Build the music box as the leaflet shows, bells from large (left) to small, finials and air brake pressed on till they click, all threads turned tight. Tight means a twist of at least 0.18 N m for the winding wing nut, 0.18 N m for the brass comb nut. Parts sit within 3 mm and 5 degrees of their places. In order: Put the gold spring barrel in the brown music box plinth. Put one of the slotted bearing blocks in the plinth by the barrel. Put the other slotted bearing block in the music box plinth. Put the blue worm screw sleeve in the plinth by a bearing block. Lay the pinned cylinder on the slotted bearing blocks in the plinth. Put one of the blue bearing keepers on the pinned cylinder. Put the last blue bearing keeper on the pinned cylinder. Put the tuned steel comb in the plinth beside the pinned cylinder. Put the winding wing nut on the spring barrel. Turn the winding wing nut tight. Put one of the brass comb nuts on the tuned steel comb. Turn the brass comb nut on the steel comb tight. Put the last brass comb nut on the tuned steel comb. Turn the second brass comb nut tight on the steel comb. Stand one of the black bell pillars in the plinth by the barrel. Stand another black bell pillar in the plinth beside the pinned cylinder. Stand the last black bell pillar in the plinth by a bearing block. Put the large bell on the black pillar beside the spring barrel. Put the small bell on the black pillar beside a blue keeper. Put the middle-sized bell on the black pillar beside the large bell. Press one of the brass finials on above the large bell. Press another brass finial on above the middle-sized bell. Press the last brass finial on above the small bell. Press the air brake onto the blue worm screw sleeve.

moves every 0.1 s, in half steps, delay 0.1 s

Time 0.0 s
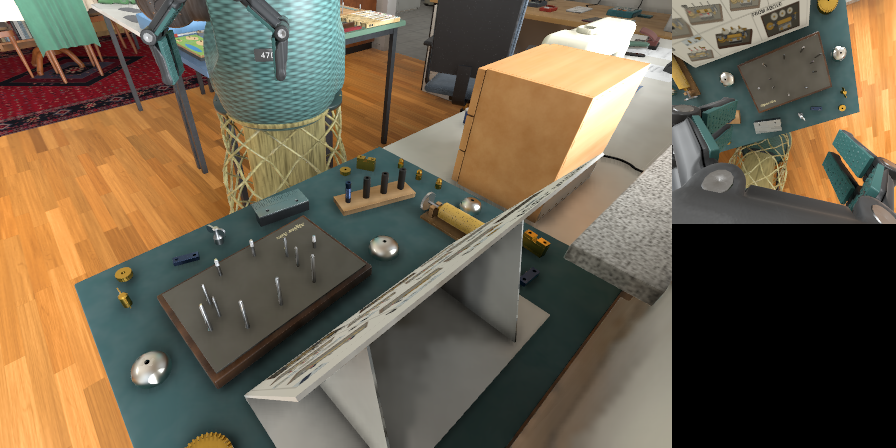C542 R469537358500600499400500491112e386424425

hold
B499500505
B497500517
B495500533
R506500502 B492500547
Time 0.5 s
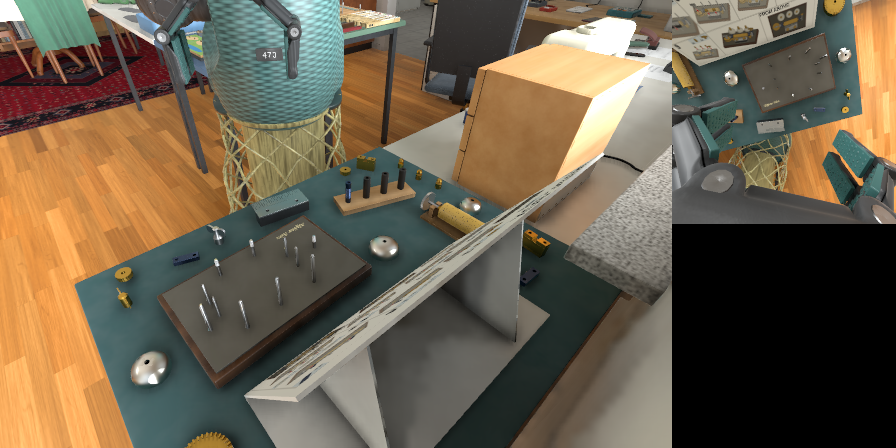C542 R480537361501600499401501484112e390424423

B490499558
B489499566
R502498501 B489499567
B489499564
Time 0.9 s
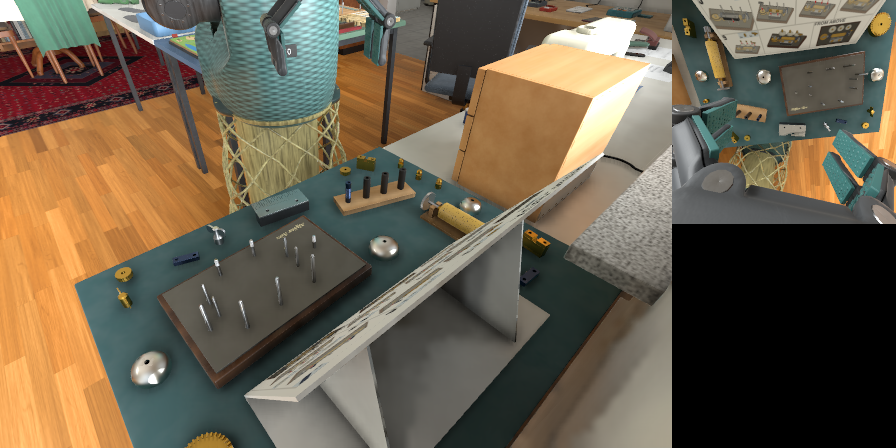C542 R506537371500600500406500467112e409424416

B490499557
B492500546
B494500532
B497500517
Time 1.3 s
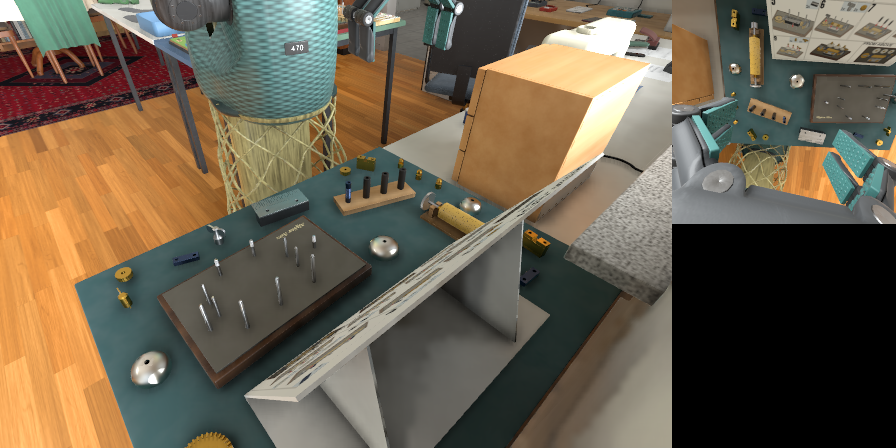C542 R527537384500600499412500453112e424424414

R496500499
hold
R498500499
hold
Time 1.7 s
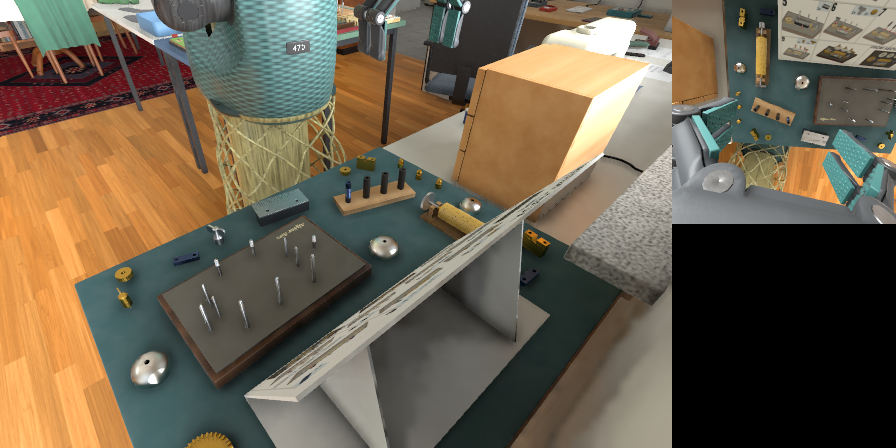C542 R527537384501600500412500453112e424424414

hold
R488508483500504500472
R473516462500508500500
R459526441500512500500
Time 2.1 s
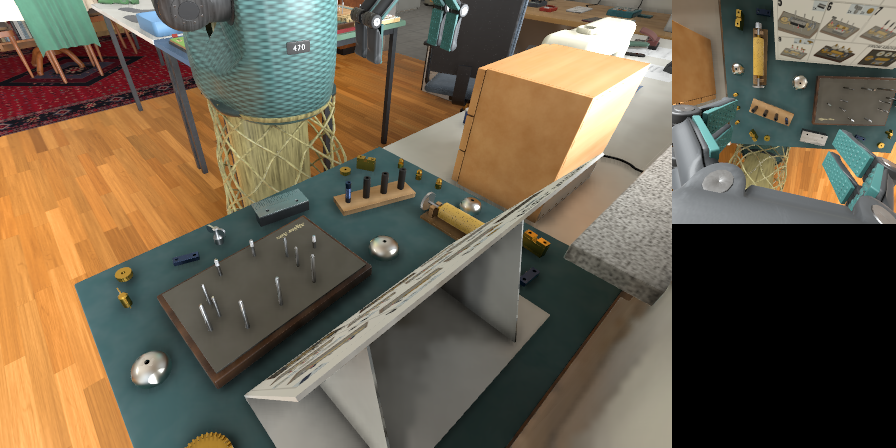C542 R524539380500600500410500455098e423424413

R450532427500516500500e473518472
R445536421500518500500e471522468
R443536417500518500500e473520470
R443534419500518500500e477520470
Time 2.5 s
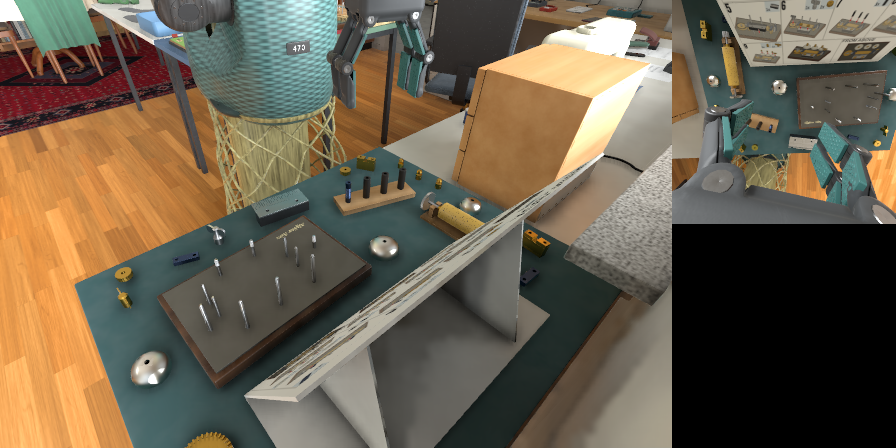C542 R512547363501600500405501467084e417429406

R443534419499518502500e479522472
R444536418499518502500e480522473
R444536418497518500500e482524471
R443536419497518500500
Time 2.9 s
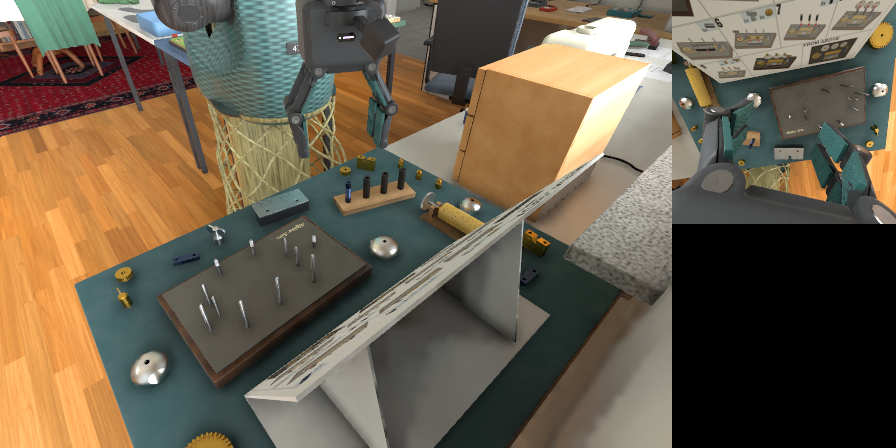C542 R499555345500600500402500481084e411434399

R443534419500518500500
R444534418500518500500
R444538418499518502500e484532468
R443536419499518502500e483534467
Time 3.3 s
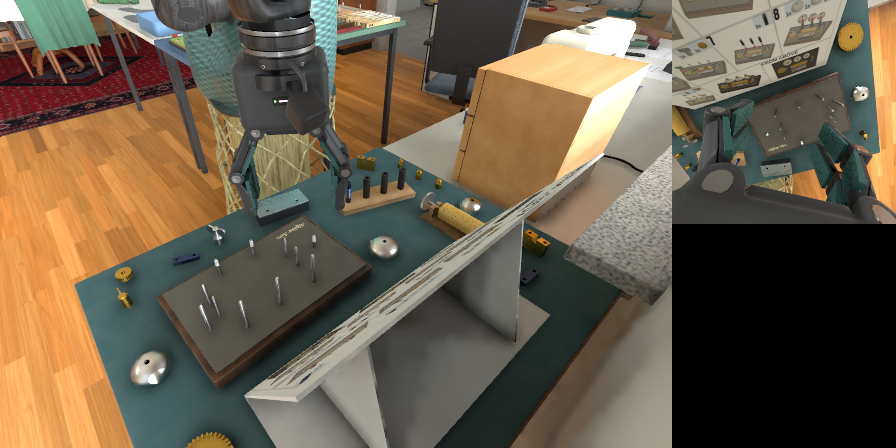C542 R486563326500600501400500495084e407441392

R443534419499518502500e487534468
R444534418497518500500e488536469
R446536419497520500500e490540467
R449536419500520500500
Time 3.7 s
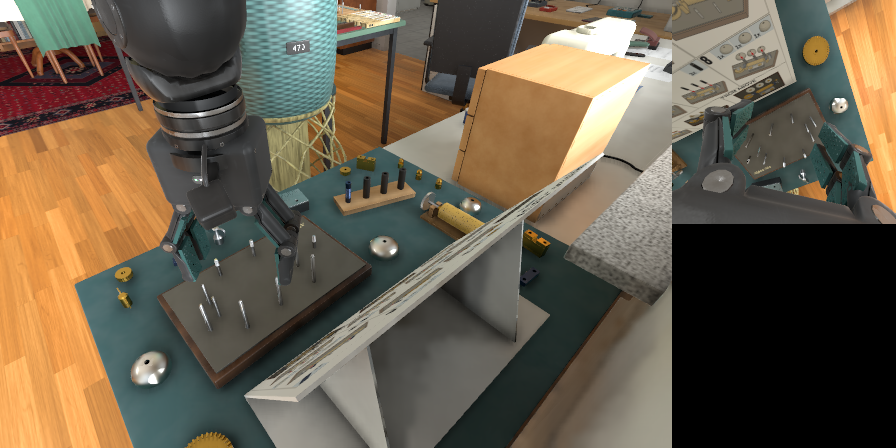C542 R473571308500600500400500509084e404450384

R452536414500518500500
R460538410497518500500
R472542411497518500500
R493552420497516500500
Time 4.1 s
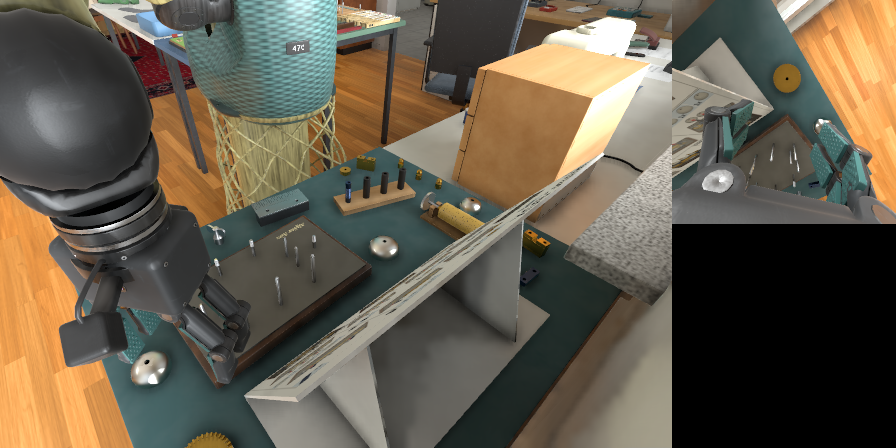C542 R464580289500600501403500523084e406462375

R511568433499514502500e537574455
R514586458
R509594482497504500500
R505576496
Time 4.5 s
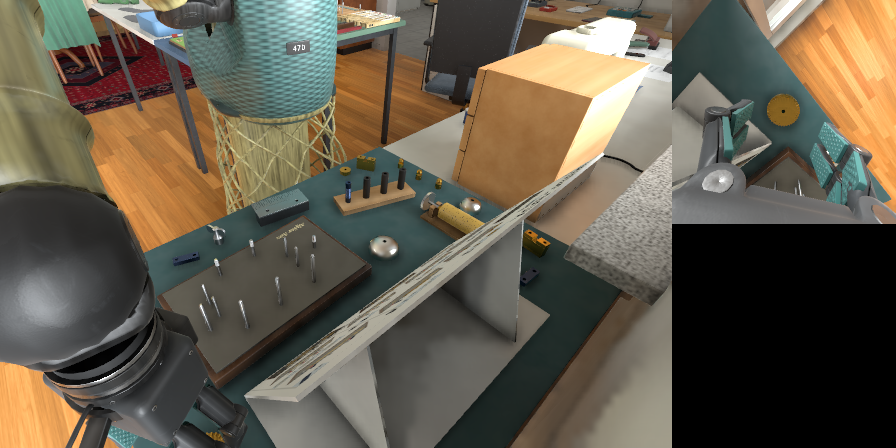C542 R465598278499600501405499530084e413477367

R503554502
R503534502
R504520501
R503510502
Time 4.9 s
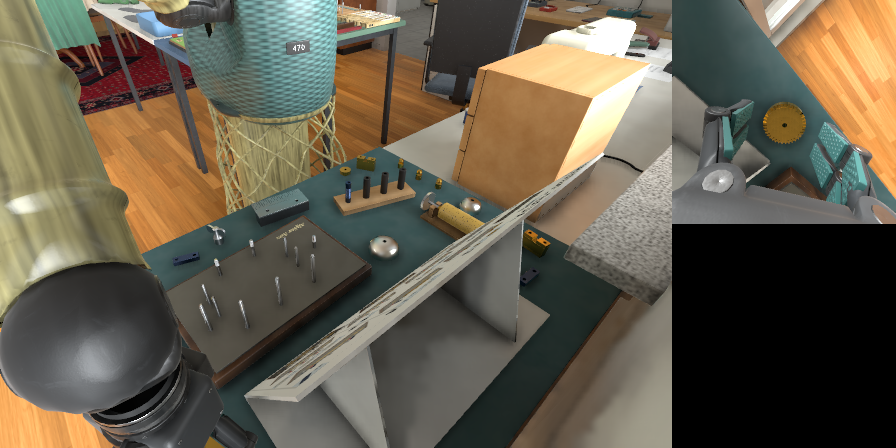C542 R465607278499600500405499530084e415482365

hold
R499500502
hold
hold
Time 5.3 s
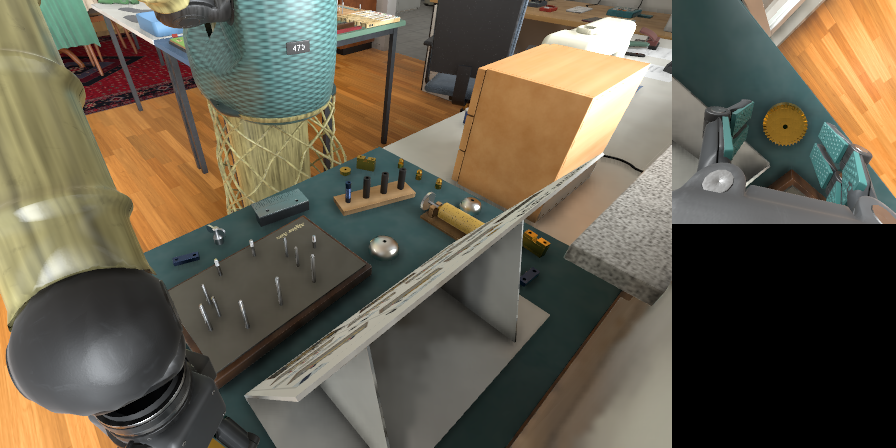C542 R465607278500600500405500530084e415482364

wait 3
R502498501
R503498502
hold
R502498501
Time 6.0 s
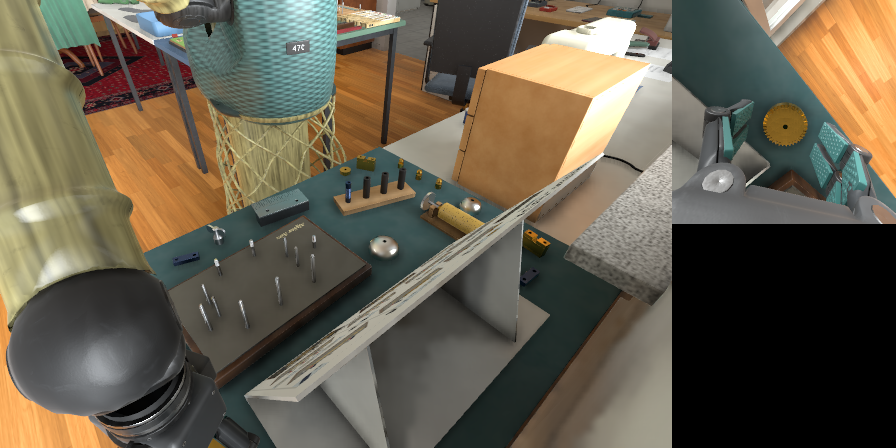C542 R465607278500600500405500530084e415482365

hold
hold
R498510503
R496522505
R499526504
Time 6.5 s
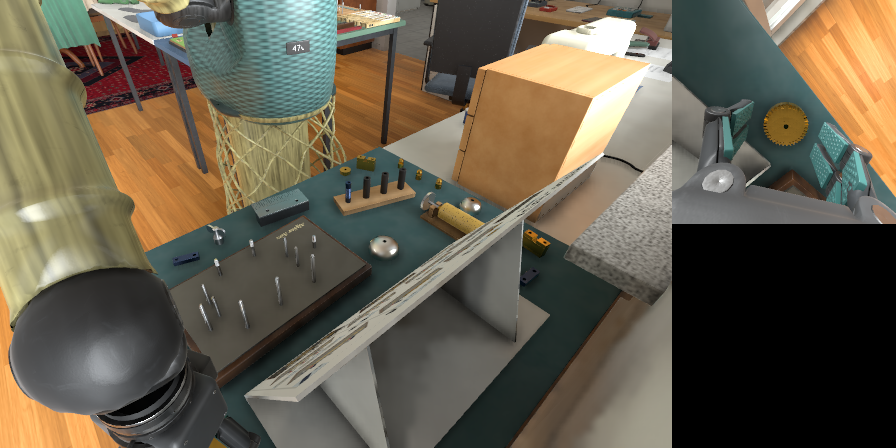C542 R465609279500600500405500530084e415483364

R500522503
R500514503e491512496
R499508502e491510496
Re497504498
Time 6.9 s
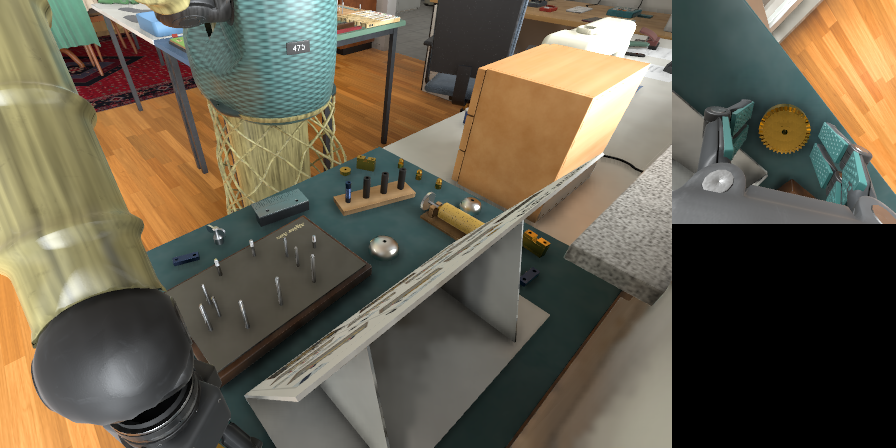C542 R465613279500600500405500530084e415485363

R503500500
hold
R502498501500500500467
hold
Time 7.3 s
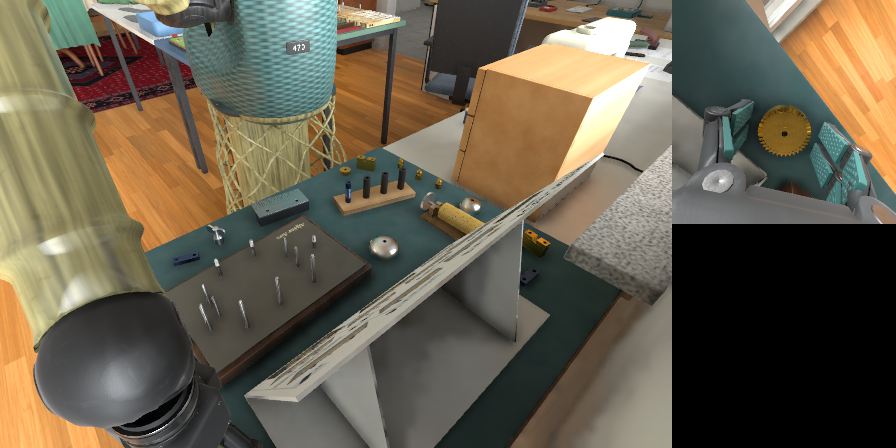C542 R465614279500600500405500530084e415485363

hold
hold
hold
hold
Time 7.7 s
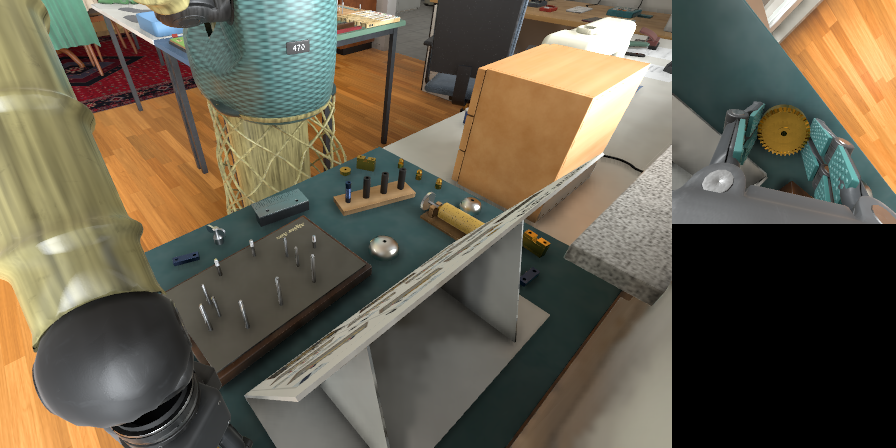C542 R465614279500600500405500530060e415485363

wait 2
R502476501
R502450501
R500418503
R500398503
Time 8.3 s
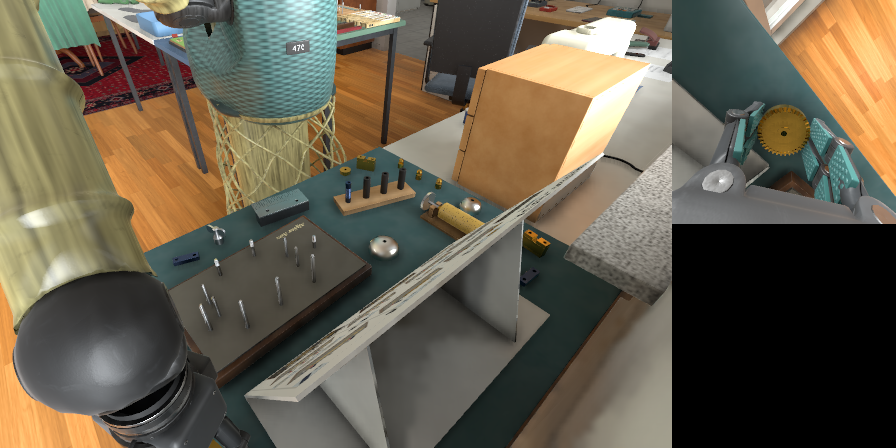C542 R465601279500600500405500530060e413479366

R500386503
R504390511e480444530
R511404536e479440534
R519424562
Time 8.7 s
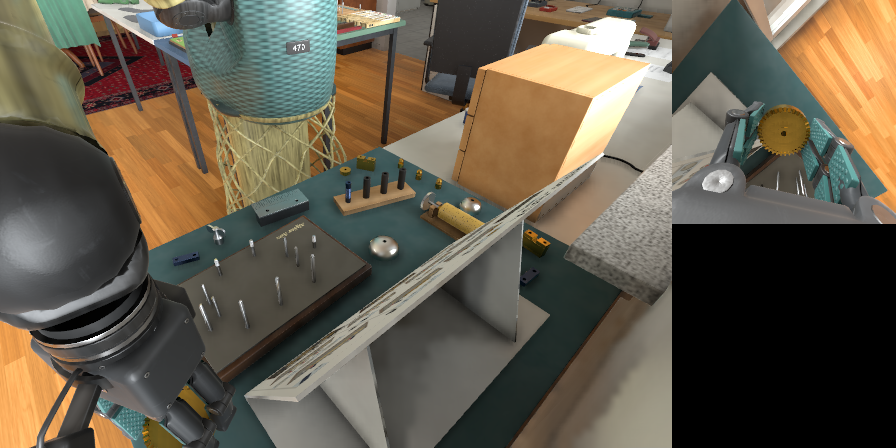C542 R466579284500600500405500530060e410466373

R529452584
R535478599
R536494605
R533498605e504452538
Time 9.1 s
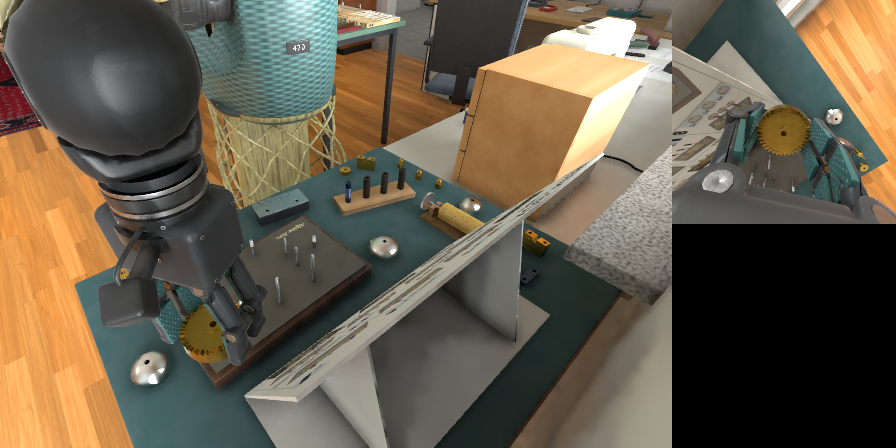C542 R473575303500600499405500530060e410451383

R533498605
R534498604
R535498607
R535498607e517460540
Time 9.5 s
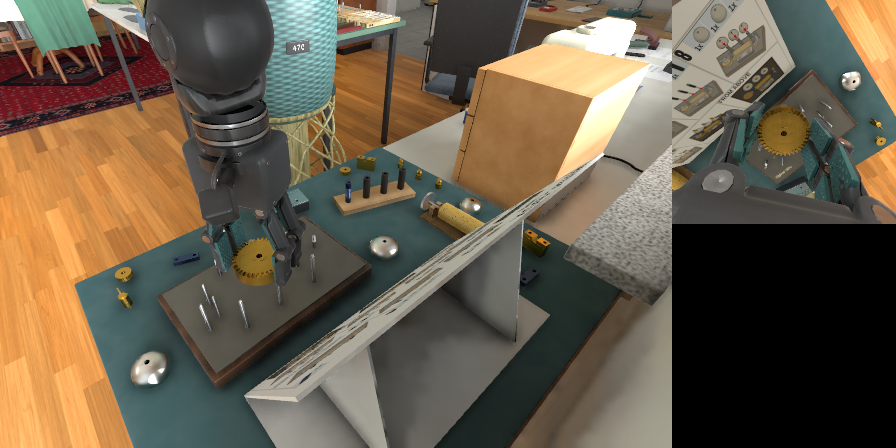C542 R481575326500600499405500530060e414441392

R535498607e520464540
R534502604e527464540
R534514601e535472534
R533532592e543484523
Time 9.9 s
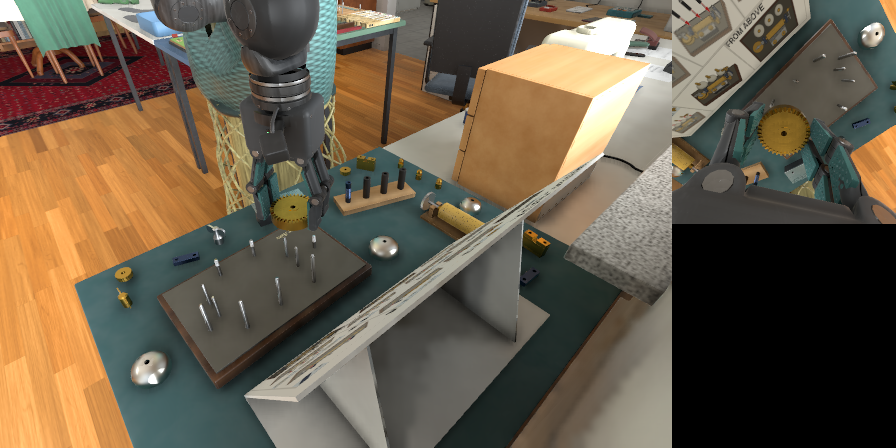C542 R488576349500600499405500530060e420433401

R522562567e552504501
R513582540e554524481
R507578518e543532473
R502558504e532526477
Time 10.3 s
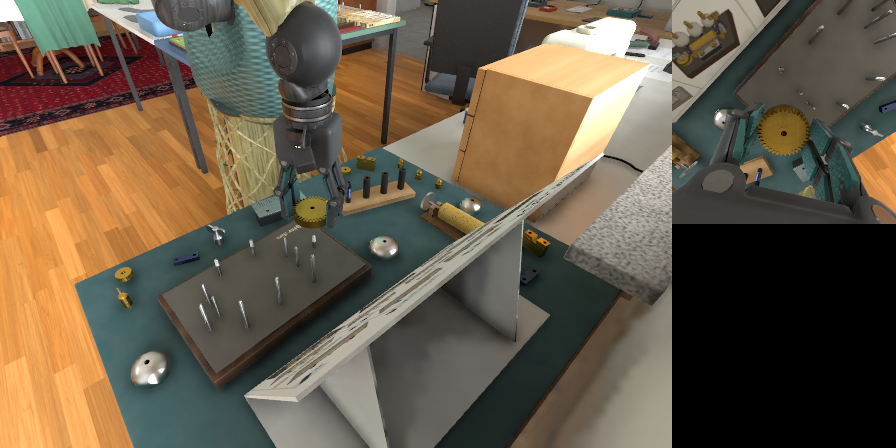C542 R492592359500600500405500530060e432437398

R500532500498500499500e519516484
R499518502e510510493
R502510501
R502506501
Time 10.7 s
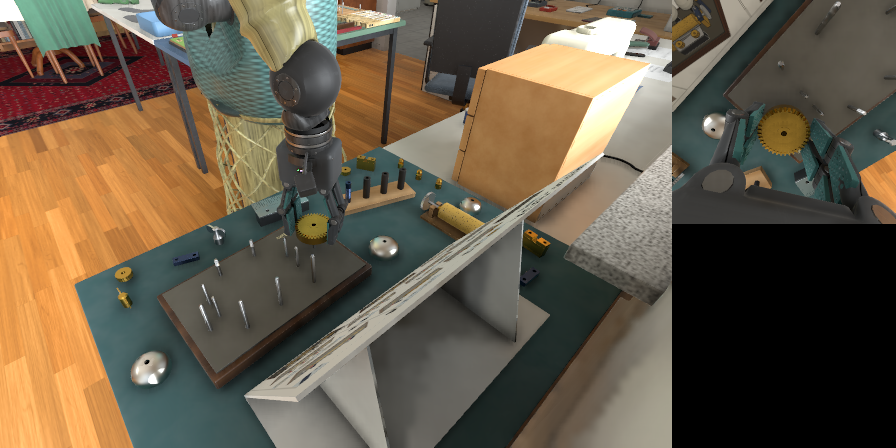C542 R492597359500600500405500530060e435440396

hold
hold
hold
hold
R500498500
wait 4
R498500503
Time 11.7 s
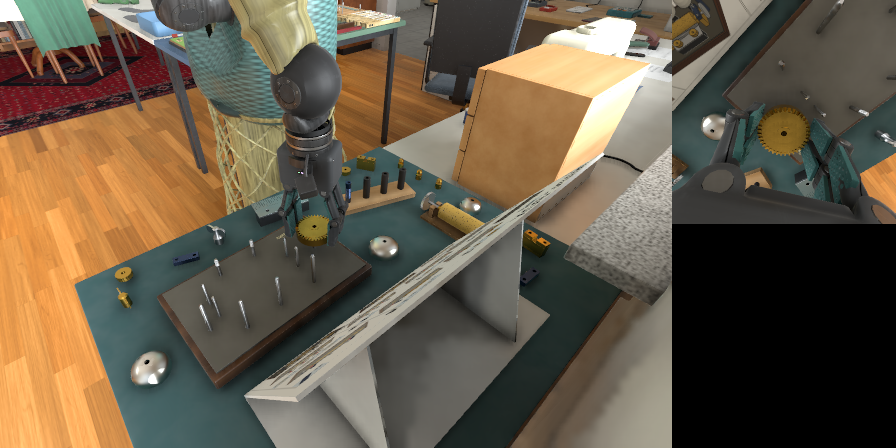C542 R492598359500600500405500530060e435440396

R496502505
R498506503
R499508502
R500508500
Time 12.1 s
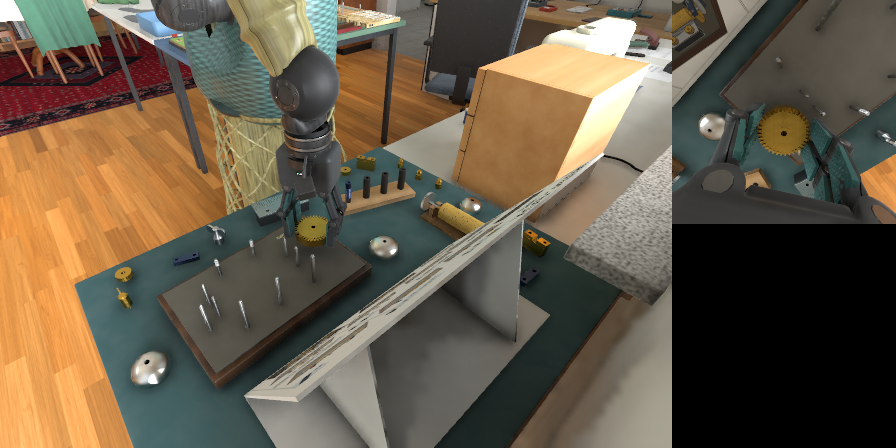C542 R491599360500600500405500530060e436440396

R500508500
R502508501
R502510501
R500508500
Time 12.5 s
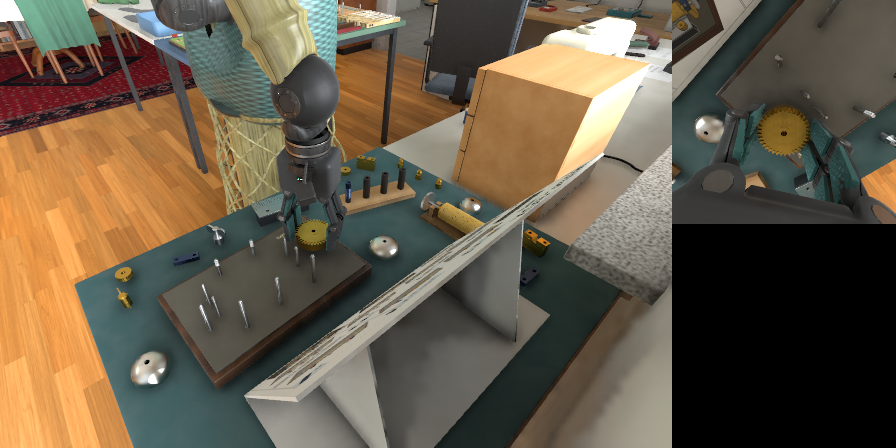C542 R491601360500600500405500530060e438441395

R500508500
R500510500
R500510500
R500510500
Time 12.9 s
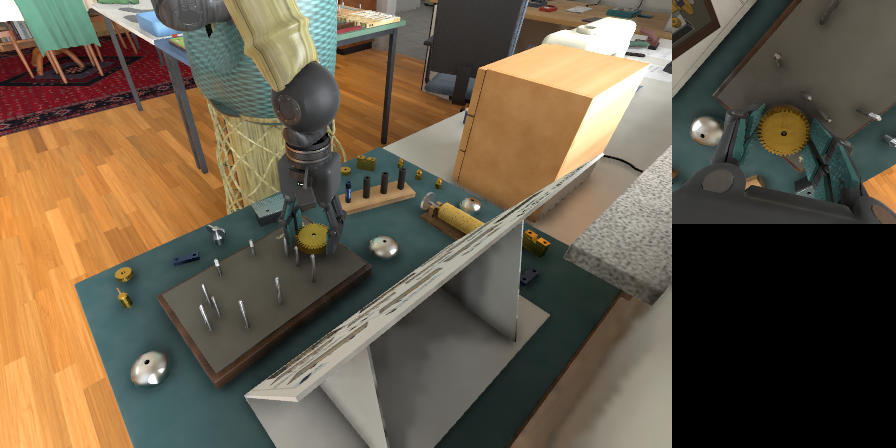C542 R491603360500600500405500530060e439442394

R500516500
R500520500
R501500498
hold
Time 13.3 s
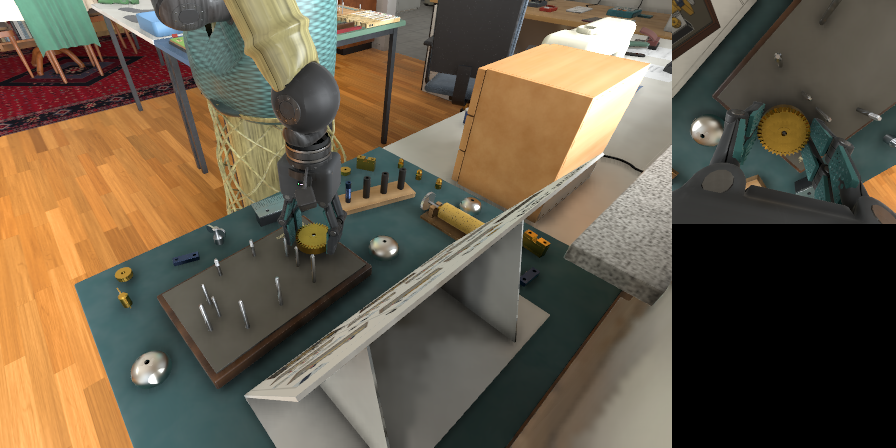C542 R491603360500600500405500530060e439442394

R500500500
hold
hold
hold
hold
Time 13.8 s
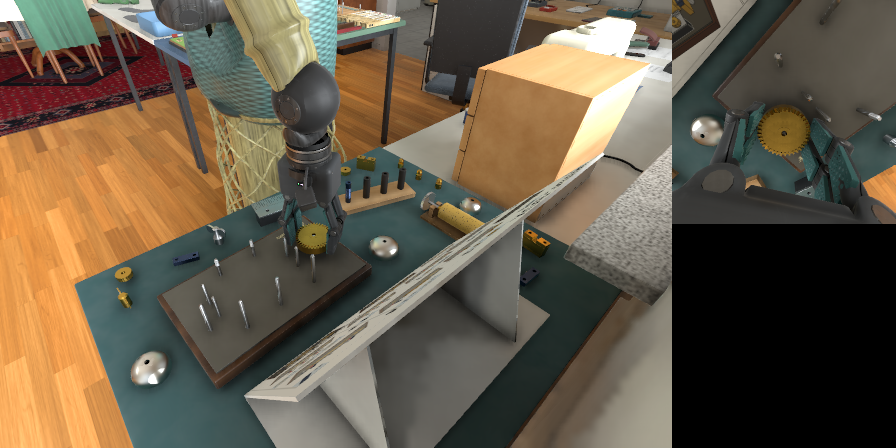C542 R491603360500600500405500530060e439442394

R502502501500498500500
R502504501
R502508501
R500512500
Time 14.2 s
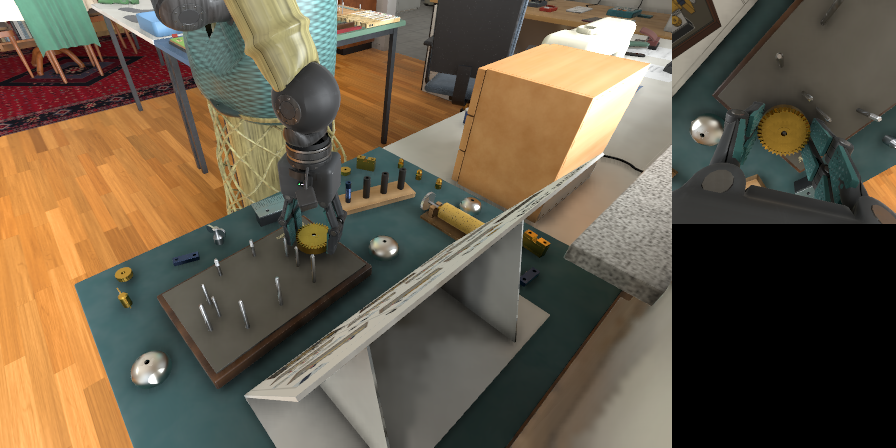C542 R491603360500600500404500529060e439442394

R500516500
R500520500
R500524500
R500500500
hold
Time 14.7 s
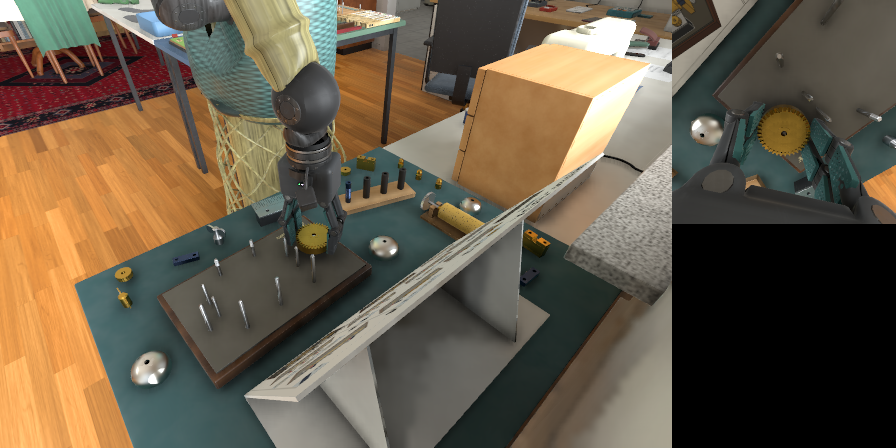C542 R491603360500600500404500530060e439442394

hold
hold
hold
hold
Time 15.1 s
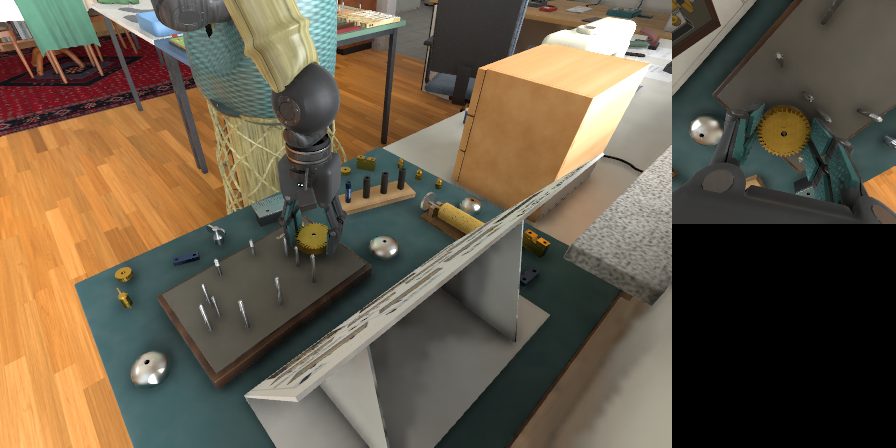C542 R491603360500600500404500529060e439442394

R502500501
R500500500499502502500
R500504500
R500506500
R500510500
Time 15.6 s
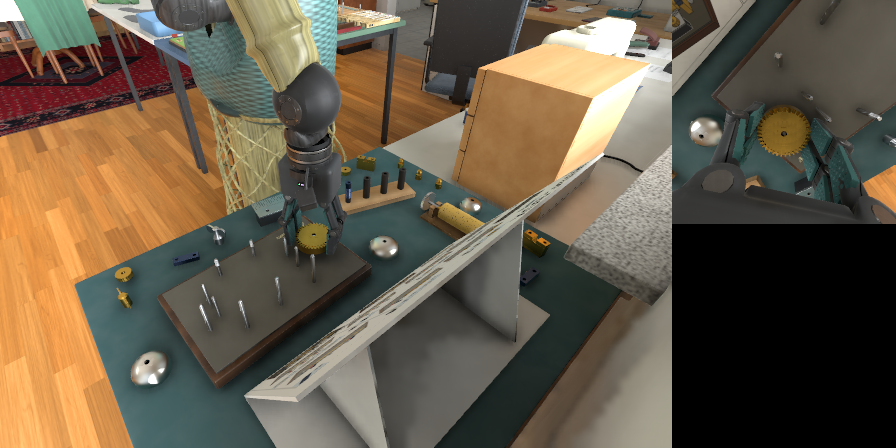C542 R491603360499600499405500530060e440442395

R500514500
R500518500
R500522500
R502510501
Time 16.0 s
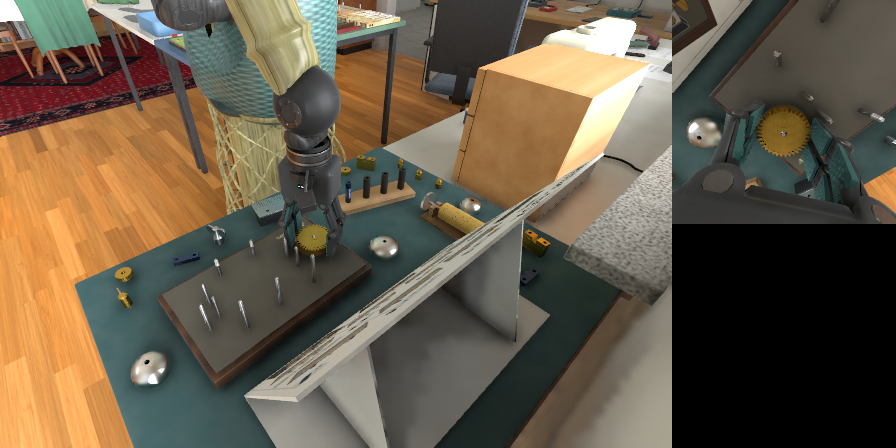C542 R491606360499600500405499530060e442444394

R500504500
R500502500
R500502500
R500502500500500500500
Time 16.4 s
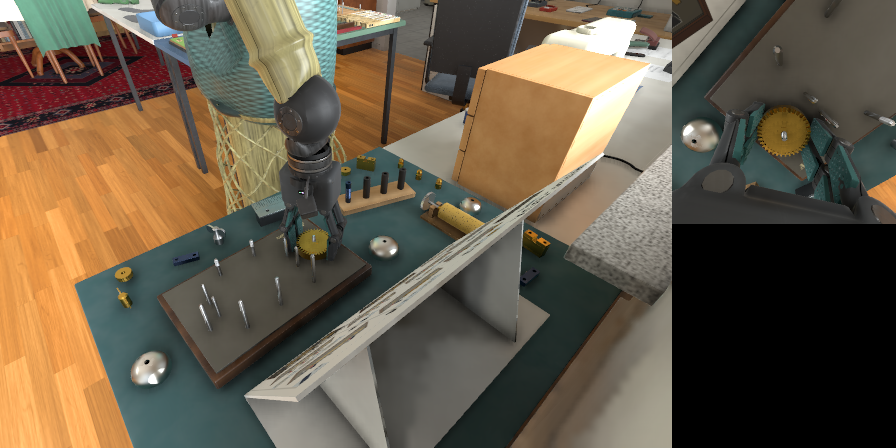C542 R491607360500600499405500530060e443444394

hold
hold
R500498500500500500500
hold
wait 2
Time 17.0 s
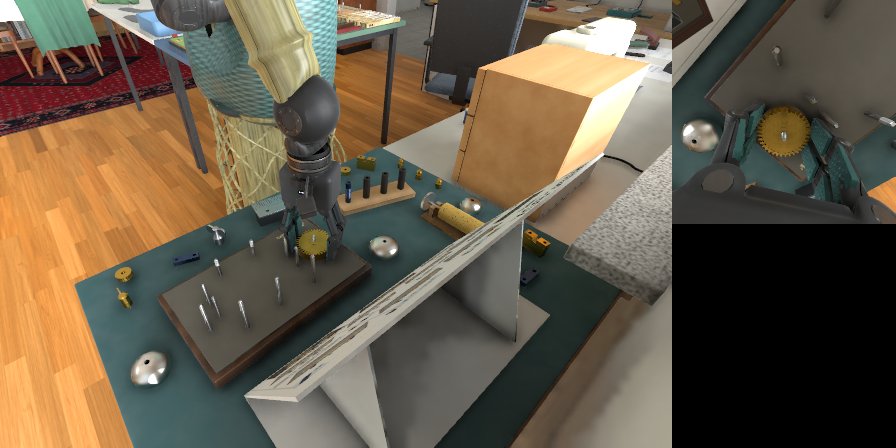C542 R491607360500600499405500530060e443444394

R502500501500500500510
R500500500500500500509
R500500500
hold
R502494501
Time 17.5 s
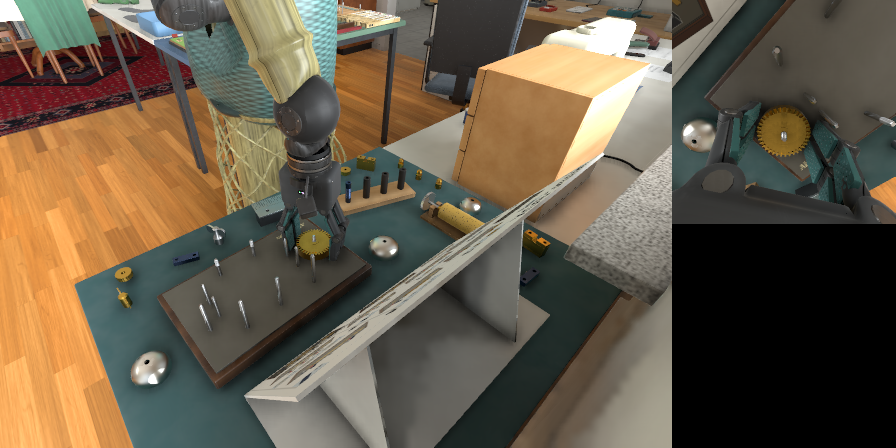C542 R491607360500600499405500530069e443444394

R500476500
R500456503
R501438508502496501500
R507434520502488501467
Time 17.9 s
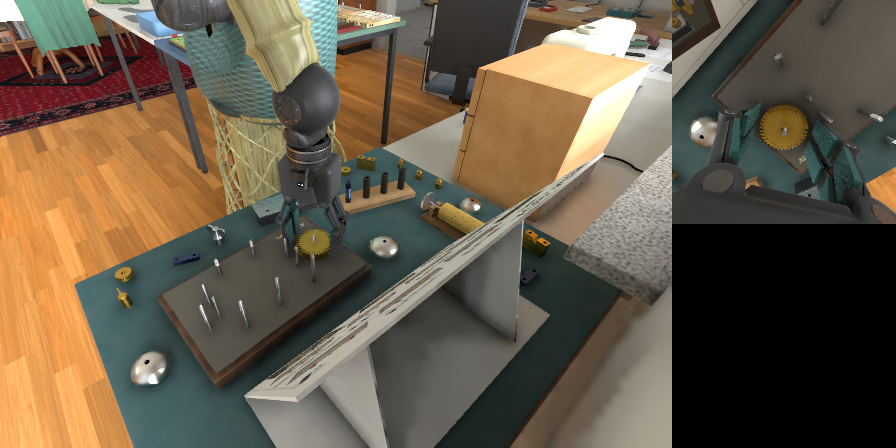C542 R491598360500600499404500529069e438439398

R516440542500476500500e469464532
R523456560500466500500e478472529
R526474565500462500500e494482521
R526490565502462501500e505490514
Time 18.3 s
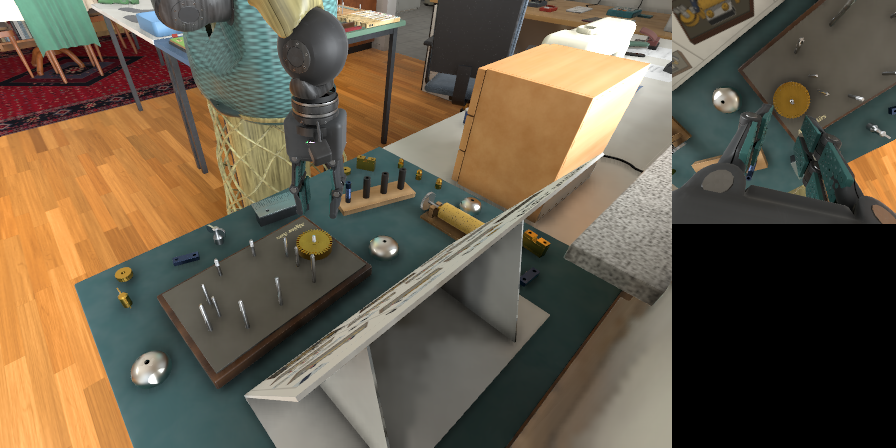C542 R495588370500600499400500510036e434432404

R526498565502462501500e508494509
R526500565500462500500e511498508
R526500565500462500500
R526500565502462501500
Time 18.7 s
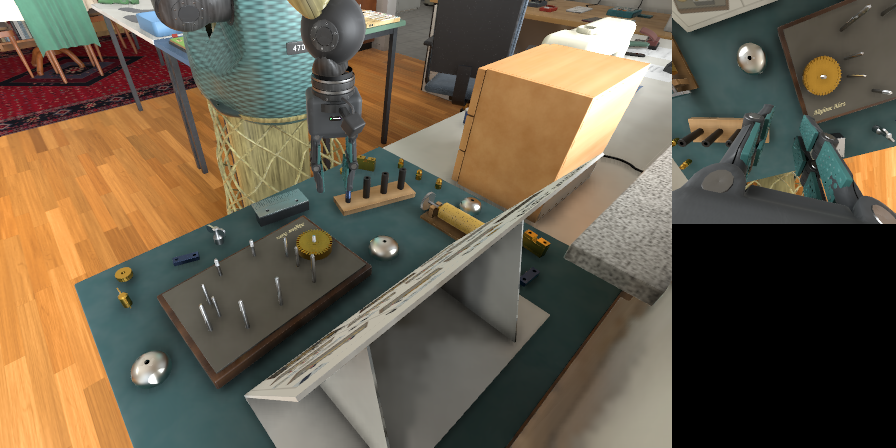C542 R501588384500600498402500481036e437430407

R526500565503462500500
R526500565501462498500
R525500566500462500500
R525500566500462500500e518502503
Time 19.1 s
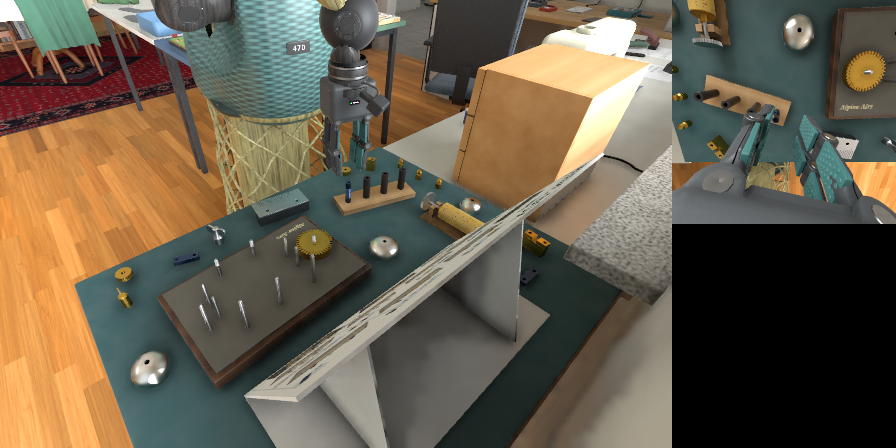C542 R507588399500600499412499453036e442429411

R526500565503462500500e514506498
R526500562503462500500e518504503
R526500565500462500500e521504506
R527502568500462500500e525506504
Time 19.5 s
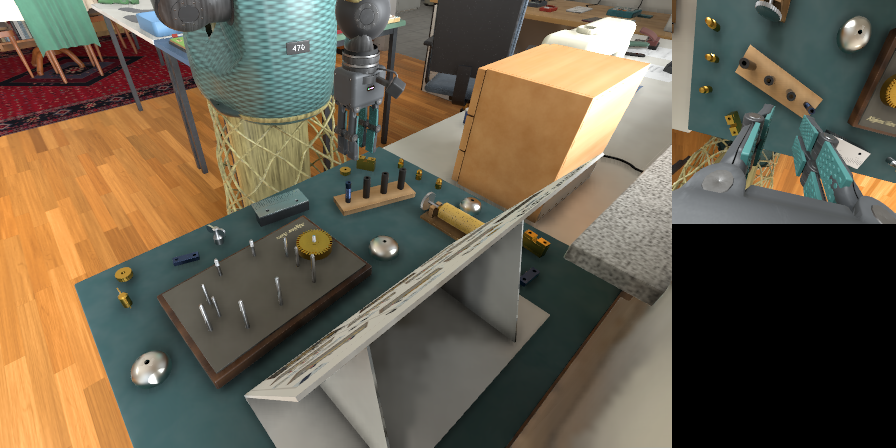C542 R513588413500600499429499429036e447430412

R526504565503462500500e529506504
R526514562503462500500e539510505
R524534561501462498500e560520507
R520550553500470500500e572524511
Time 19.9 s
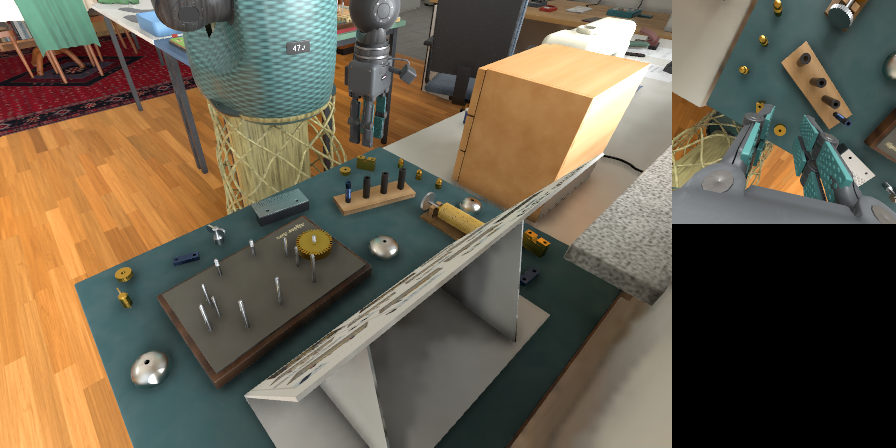C542 R519590427500600499453499412036e457432414

R512556531500482500500
R506550512
R500532503
R500516500
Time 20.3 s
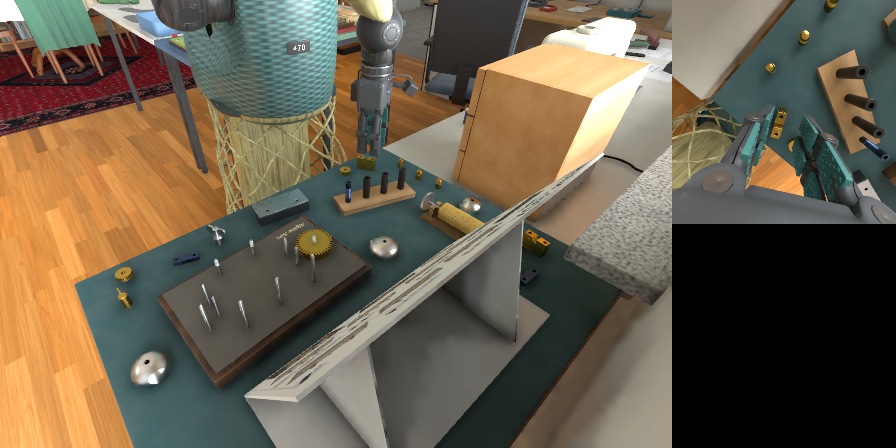C542 R521602434500600499464499407036e470437417

R498508499
R500506500
hold
R500500500
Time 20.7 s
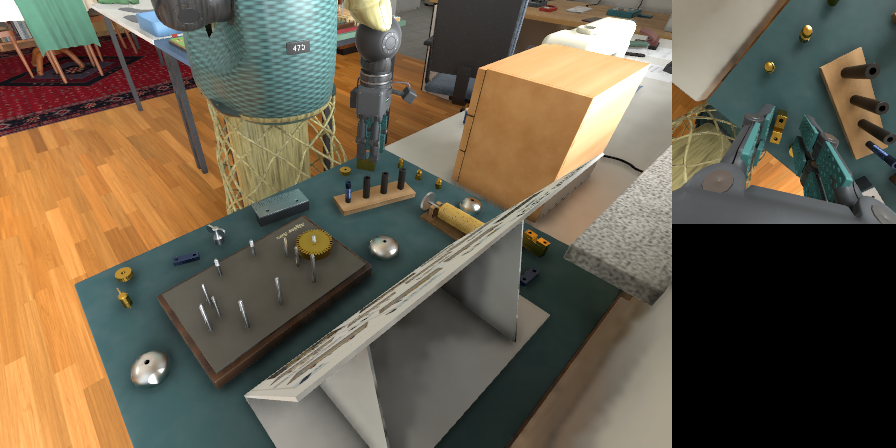C542 R521603433501600499464500407036e471437417

hold
hold
hold
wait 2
R497500500
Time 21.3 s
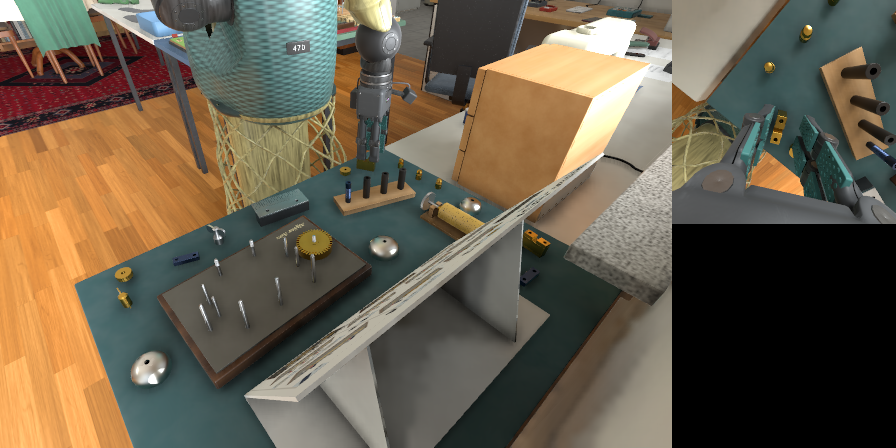C542 R521603433501600499464500407036e471437417

hold
R500500500
hold
hold
R499508504502498501500
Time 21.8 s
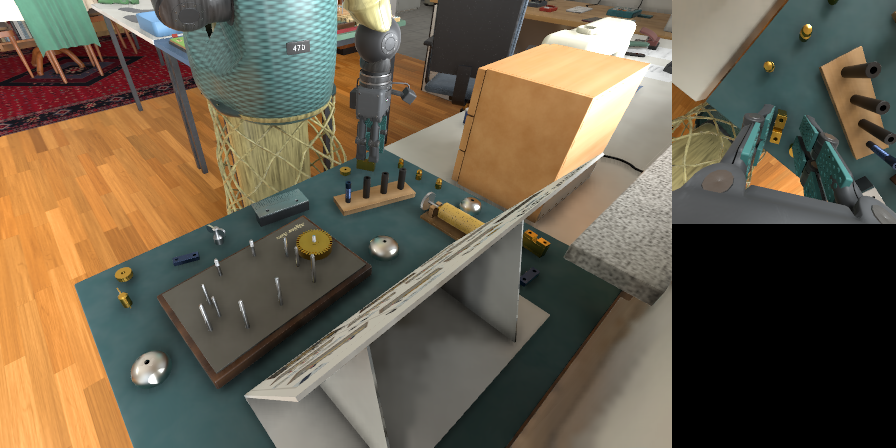C542 R521603433501600499464500407036e471437418

R497518510
R498522509
R499520504
R500516500
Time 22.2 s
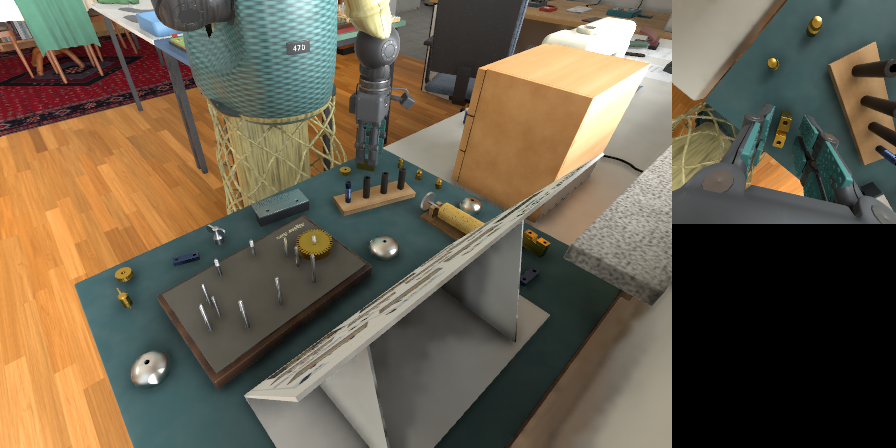C542 R520608435500600500465500406036e476439419

R498512499
hold
hold
R500500500500500500471
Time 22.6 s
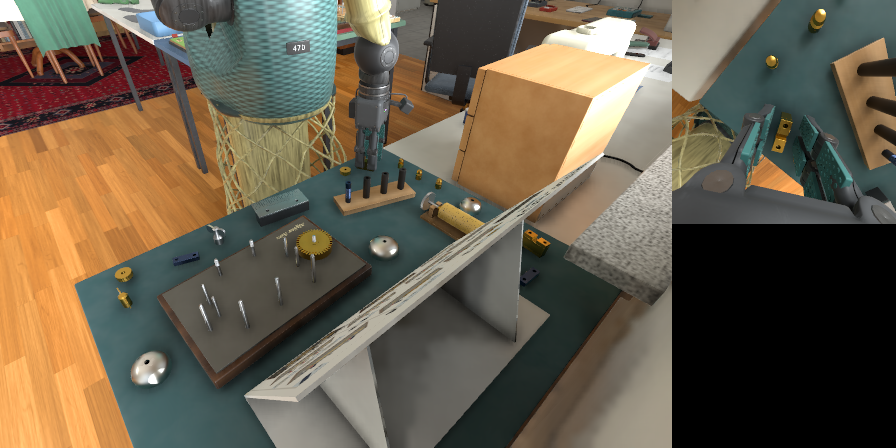C542 R520609435500600500465500406035e478440419

R500500500
hold
hold
hold
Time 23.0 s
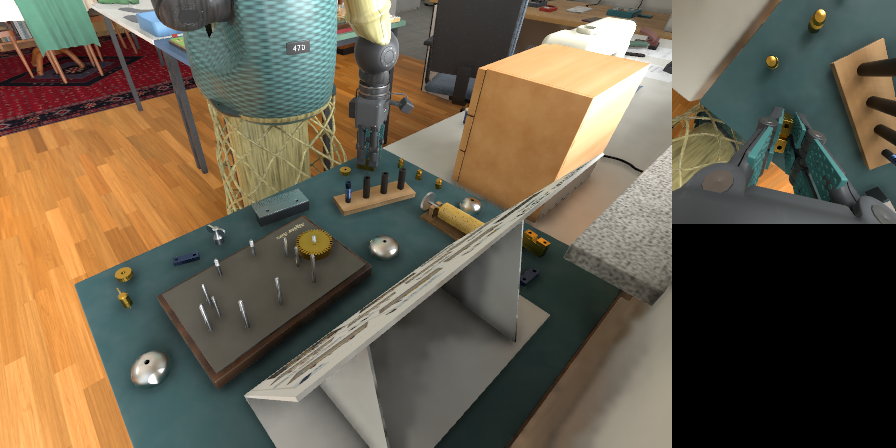C542 R520609435500600500465500407014e478440419

hold
R500476500e470490487
R498452496e441478475
R490428480500502500500e408470463
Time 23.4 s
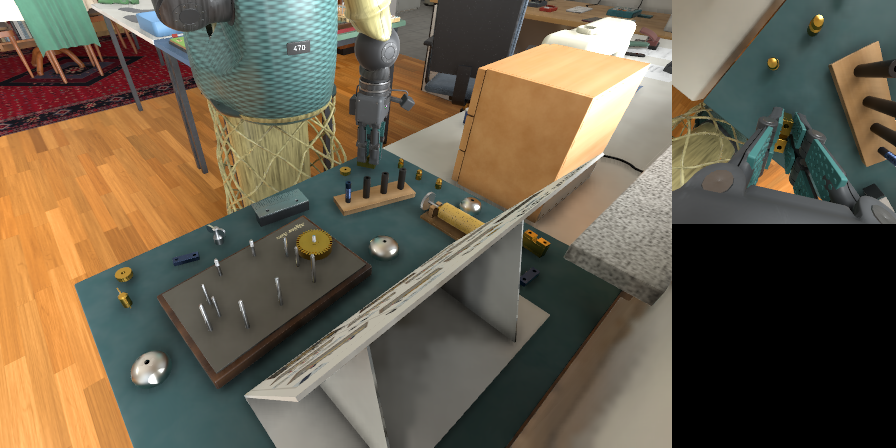C542 R520604434500600500465500406014e471438417

R483418462500506500500e385470456
R472434434500510500500
R464460415502514501500
R459478404502516501500
